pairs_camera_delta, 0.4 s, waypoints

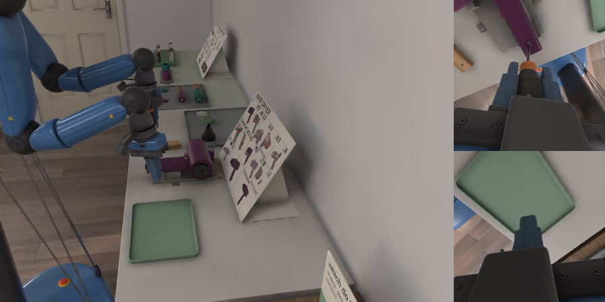R -194 68 1133, 17 86 47, 92 3 -38, 0. L -255 -83 1358, 1 88 47, -45 42 -78, 30. Base. Camera 802, 1 -87 -49

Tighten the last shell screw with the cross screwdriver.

R: position x=+0 y=+0 z=-1 | L: position x=+1 y=+0 z=+0 rotation rx=+0.2 ry=-47.4 rz=-26.1 grip=-30 | base forward=+0 left=+0 turn_left=+0.1
